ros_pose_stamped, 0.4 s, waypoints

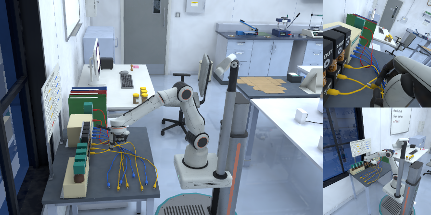R 594 -18 82, 21 -15 -97, -25 -96 10, 0, tips 25 54 154, 28 80 156, 9 64 89, -14 61 80, -31 60 72. Base. Camera 559 1735 1109, -14 -91 -40, -99 13 4
pose: {position: {x: 0.5942, y: -0.0179, z: 0.0823}, orientation: {x: 0.984, y: -0.120, z: 0.113, w: 0.064}}
gripper: {position: 0.0000}
thumb: {thumb_x: 0.0247, thumb_y: 0.0536, thumb_z: 0.1538}
index: {index_x: 0.0275, index_y: 0.0796, index_z: 0.1563}
middle: {middle_x: 0.0088, middle_y: 0.0639, middle_z: 0.0888}
ring: {ring_x: -0.0140, ring_y: 0.0606, ring_z: 0.0797}
little: {little_x: -0.0310, little_y: 0.0597, little_z: 0.0724}
base: {forward: 0.0000, left: 0.0000, turn_left: 0.000}

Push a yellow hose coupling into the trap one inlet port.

pose: {position: {x: 0.6387, y: 0.0434, z: 0.0424}, orientation: {x: 0.992, y: -0.003, z: 0.120, w: 0.051}}
thumb: {thumb_x: 0.0286, thumb_y: 0.0755, thumb_z: 0.1416}
index: {index_x: 0.0299, index_y: 0.0588, index_z: 0.1439}
middle: {middle_x: 0.0089, middle_y: 0.0633, middle_z: 0.0889}
ring: {ring_x: -0.0142, ring_y: 0.0606, ring_z: 0.0797}
little: {little_x: -0.0304, little_y: 0.0595, little_z: 0.0730}
